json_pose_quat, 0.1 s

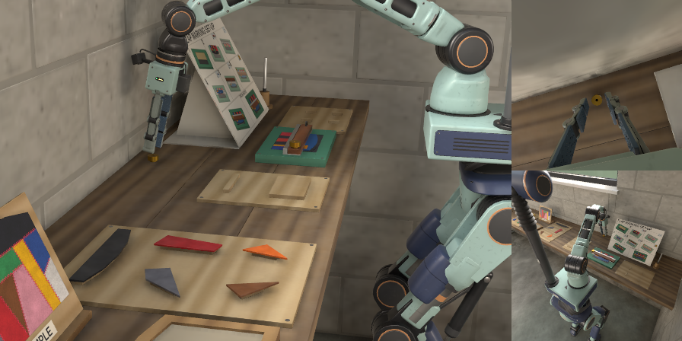R 708 211 49, 21 -1 -98, -7 -100 -1, 40. Base. Camera 213 1910 525, 15 -94 -30, -99 -16 2
{"arm": {"position": [0.708, 0.211, 0.049], "rotation": [0.000, 0.994, -0.033, 0.105], "gripper": 0.040}, "base": [0.000, 0.000, 0.000]}

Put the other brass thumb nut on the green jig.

{"arm": {"position": [0.708, 0.213, 0.031], "rotation": [0.002, 0.993, -0.052, 0.106]}}
